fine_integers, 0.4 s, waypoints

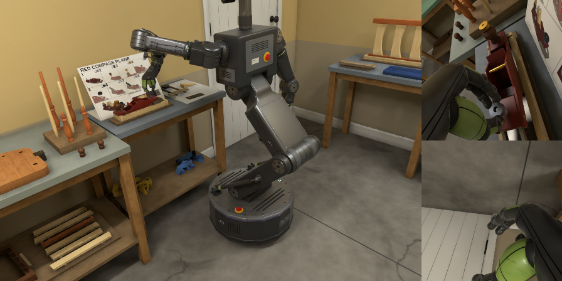R 181 -362 434, 81 -59 4, 15 13 -98, 70, tips 15 5 124, 24 89 125, 6 90 126, -10 40 66, -22 39 60. L 448 310 871, -1 1 -100, 22 -98 -1, 17, tips 14 -31 124, 24 -63 125, 6 -62 125, -10 -43 56, -22 -42 51. Base. Camera -1033 1173 1443, 67 -57 -48, -68 -73 -7
18123,-36163,43434,-6374,16399,-15467,6980,1484,458,12431,2390,8922,12550,614,8952,12556,-992,4017,6599,-2155,3881,5988,44757,31049,87108,-31116,-3468,69,1651,1450,-3081,12401,2358,-6288,12465,583,-6175,12492,-1001,-4268,5573,-2182,-4156,5079,0,0,0

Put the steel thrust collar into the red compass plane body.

18125,-36195,43413,-6365,16376,-15485,6958,1489,421,12464,2384,8917,12577,611,8976,12553,-998,4026,6579,-2135,3875,5989,44757,31049,86908,-31114,-3469,63,270,1419,-4192,12098,2273,-5768,12318,578,-5487,12155,-959,-4154,5687,-2117,-4077,5157,-5,26,2
